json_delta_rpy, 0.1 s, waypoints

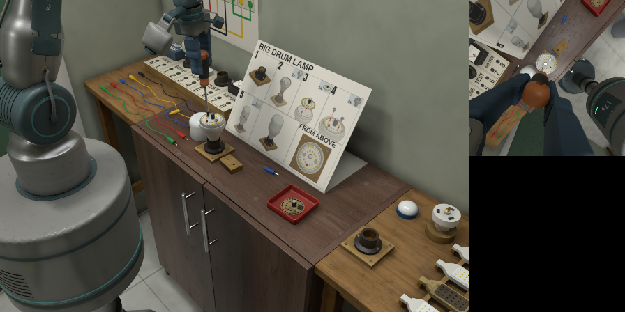R 482 -97 277, 0 -5 -100, -100 -1 0, 31. Base. Camera -466 -731 863, 69 39 -62, 46 -88 -4

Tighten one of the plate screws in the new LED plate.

{"arm": {"position": {"x": 3.2, "y": 4.0, "z": -2.2}, "rotation": {"roll": 0.6, "pitch": 0.4, "yaw": -15.1}, "grip": 0.24}, "base": {"forward": 0.1, "left": -0.1, "turn_left": 0.0}}
